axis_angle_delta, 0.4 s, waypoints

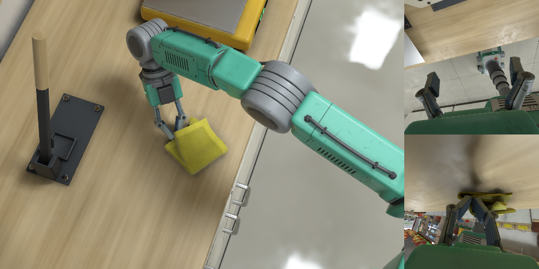R 576 -351 29, -44 49 -75, -75 -67 0, 4. L 496 188 349, 0 0 -100, 0 -100 0, 116. Base. Camera 321 190 1377, 13 -38 -92, -93 -37 2

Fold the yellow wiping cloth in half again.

right position: 0.2 0.4 0.3; rotation: -0.01 -0.68 0.74 2.4; gripper: 0.0
